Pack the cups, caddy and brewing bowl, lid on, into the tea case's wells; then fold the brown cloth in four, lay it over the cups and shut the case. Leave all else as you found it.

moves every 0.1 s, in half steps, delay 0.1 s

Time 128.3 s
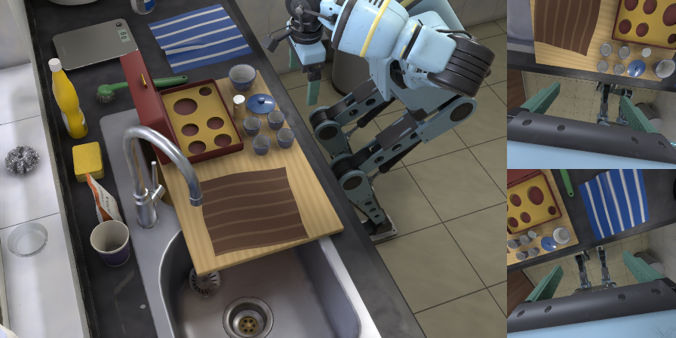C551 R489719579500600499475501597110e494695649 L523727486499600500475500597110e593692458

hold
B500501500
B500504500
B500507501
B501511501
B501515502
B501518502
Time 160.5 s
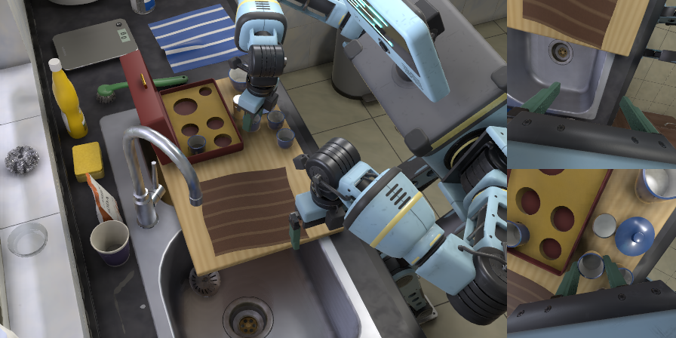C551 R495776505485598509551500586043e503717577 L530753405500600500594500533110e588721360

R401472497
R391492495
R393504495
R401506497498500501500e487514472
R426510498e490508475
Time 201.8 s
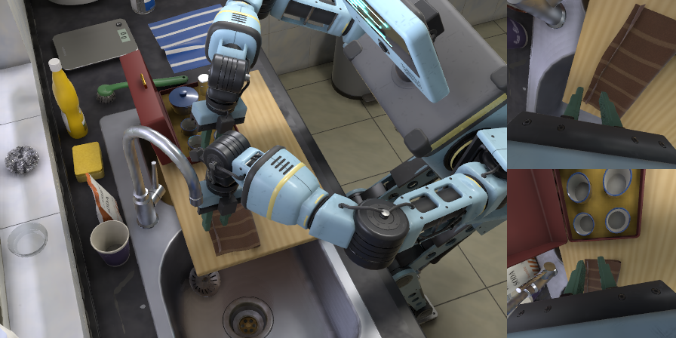C551 R472765477478597496586521546024e500716553 L475773427483598493586519547030e550727390

R512482553510464503500 L501500534503462497500
R503488540510464503500 L501498535503462497500e485488533
R502492532508464502500 L501498535502462499500
R501494527508464502500 L501496534502462499500
R499496527508464502500 L503498534503462497500
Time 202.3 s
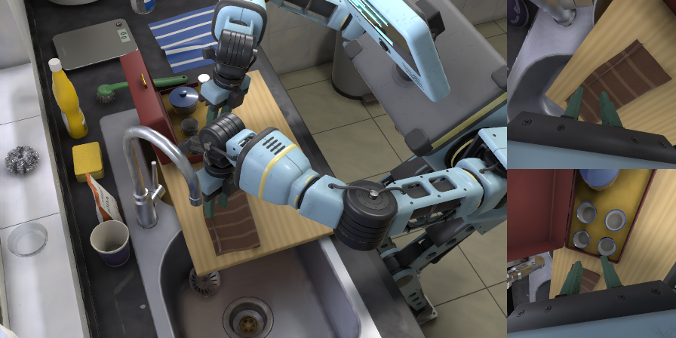C551 R475761489477597495565519574034e501715566 L475773437488599490564515575030e545725398

R497496526508464502500 L503498534503462497500
R496498528508462502500 L502498536502462499500
R496496528508464502500 L501498535502464499500
R496496528509464505500e507502527 L501498534502464499500
R494498528509464505500e509498527 L503502534503462497500e491496531
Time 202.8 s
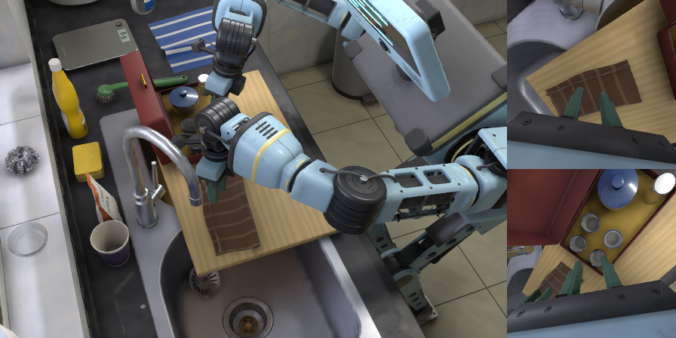C551 R474760496476597494535514593034e502717574 L476772446494599490535512593030e542725406

R494498528508464502500 L501502534505462497500e491496531
R496496528508464502500 L501502534504462499500
R496496530508464502500 L501508534502462499500
R494496528508464502500 L502514546502464499500
R494498528508462502500 L503522557502466499500
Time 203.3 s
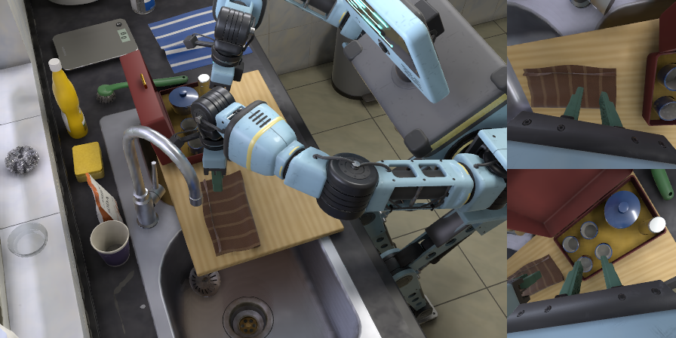C551 R473759504476597493501508600034e504718581 L476773455499600492500508600030e539725414

R496498528507462504500 L503522549502474499500
R496498528507466504500e510502525 L502518532502484499500
R496498522508472502500 L501512519501490498500
R498498516506478502500 L501508511500494500500
R499500510502488501500 L501506504
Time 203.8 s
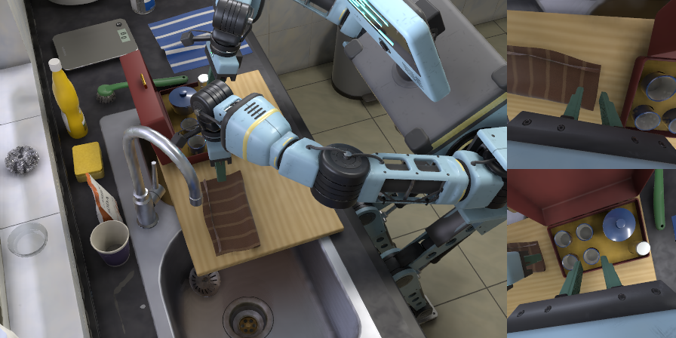C551 R472758511475597492470501596034e506719588 L477778465502600493481507598030e537728422

R499500504500496500500
R500500500
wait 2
L498508499500498500500
L499524498500496500500
L499532498500496500500
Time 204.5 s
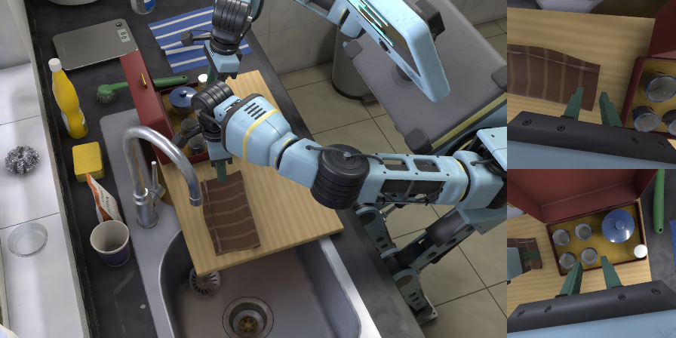C551 R472758512476597491467500594034e506720589 L477779466501600494480506598030e537728422

L499528498
L498522499
L500514500
hold
L500510500
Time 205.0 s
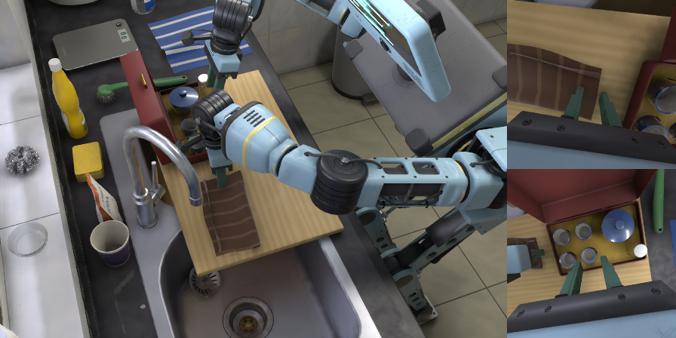C551 R472758511475597491467500594034e506720589 L476784465501600494478506597030e536731421

L501508496499500498495
L502506492
L503506488
L503506482498498499495
L503506480
